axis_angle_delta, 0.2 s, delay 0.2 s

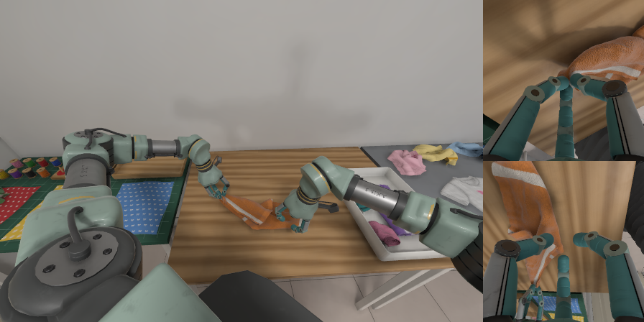R 462 133 910, 5 17 -98, -100 3 -5, 31, tips 0 -24 146, 20 12 147, -20 12 147. L 431 432 851, 11 -23 -97, 69 -68 25, 4, tips 0 19 147, 4 2 148, -6 1 148. Base. Head 37 39. Camera 94 55 1438, 62 47 -63, 61 -80 0

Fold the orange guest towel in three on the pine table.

right position: 0.8 5.2 -1.9; rotation: 0.36 -0.35 0.87 10.3; gripper: 3.1; thumb: 0.0 -0.1 0.0; index: 0.0 0.0 0.0; middle: 0.0 0.0 0.0
left position: 0.0 0.0 0.0; rotation: 0.37 -0.59 -0.72 0.1; gripper: 1.9; thumb: 0.0 -1.7 -0.9; index: -2.7 1.1 -2.0; middle: 2.8 1.2 -2.0
base: 0.0 0.0 0.0
head: -0.1 0.0
